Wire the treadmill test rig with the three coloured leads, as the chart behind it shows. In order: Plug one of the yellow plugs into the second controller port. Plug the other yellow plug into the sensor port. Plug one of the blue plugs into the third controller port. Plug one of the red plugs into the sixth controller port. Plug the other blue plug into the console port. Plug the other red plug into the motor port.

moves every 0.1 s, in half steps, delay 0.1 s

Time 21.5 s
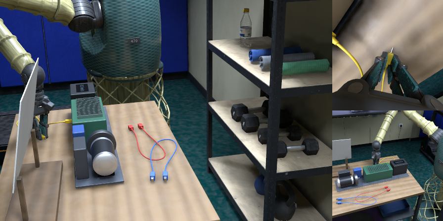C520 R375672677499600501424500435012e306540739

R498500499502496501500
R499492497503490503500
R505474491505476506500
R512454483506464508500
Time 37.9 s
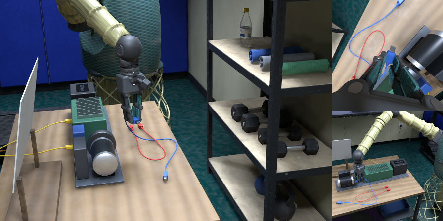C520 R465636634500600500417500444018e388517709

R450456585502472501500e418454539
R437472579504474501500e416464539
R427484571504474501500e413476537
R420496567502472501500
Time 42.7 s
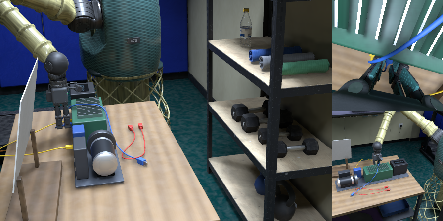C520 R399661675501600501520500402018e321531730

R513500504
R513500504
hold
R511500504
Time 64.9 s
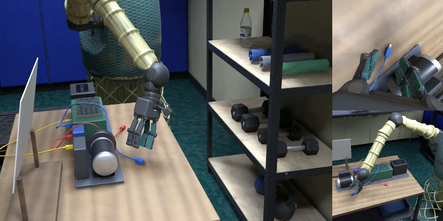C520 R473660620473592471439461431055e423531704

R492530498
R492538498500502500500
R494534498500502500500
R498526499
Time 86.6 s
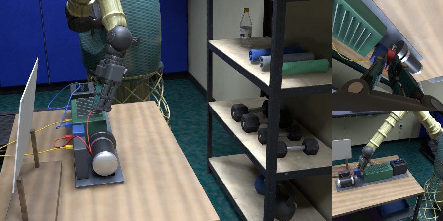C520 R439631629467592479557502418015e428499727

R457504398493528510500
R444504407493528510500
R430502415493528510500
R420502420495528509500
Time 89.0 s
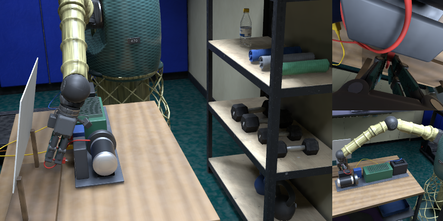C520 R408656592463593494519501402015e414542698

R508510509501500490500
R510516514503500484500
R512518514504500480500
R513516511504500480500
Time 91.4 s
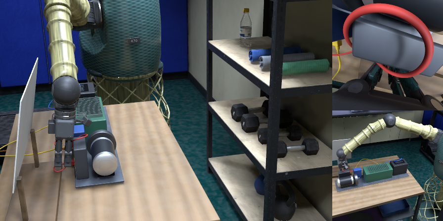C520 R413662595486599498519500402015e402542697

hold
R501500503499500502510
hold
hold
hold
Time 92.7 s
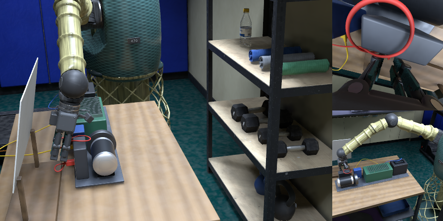C520 R411652595469595495519501402025e411536700

R510428501
R526418504
R536412507501500498540
R539406508501500496540
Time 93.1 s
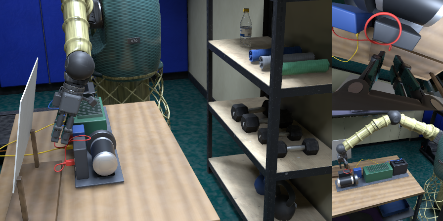C520 R416635595467594494519501402025e415527704

R535402509502502494540
R528402511502502492540
R520410509502500494539
R517422507501500496500
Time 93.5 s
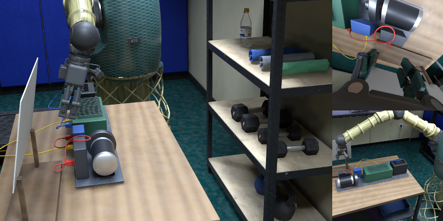C520 R422615597471596495519500402076e414517710

R513446506501500496500
R507472504
R502492501
hold
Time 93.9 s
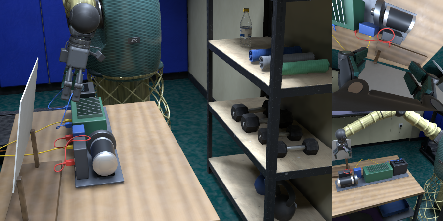C520 R424607598473596495519501402100e413513712

hold
hold
hold
hold
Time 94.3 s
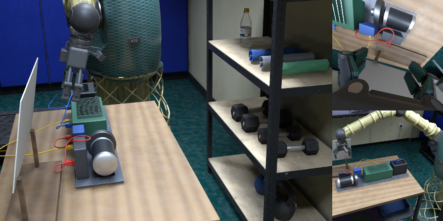C520 R424607598473596495519501402100e413514712

hold
hold
hold
hold
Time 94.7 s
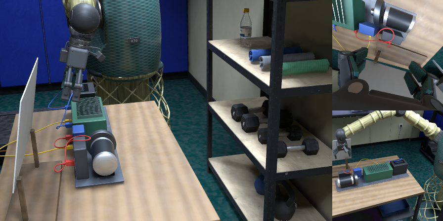C520 R424607598473596495519501402100e413514711

done
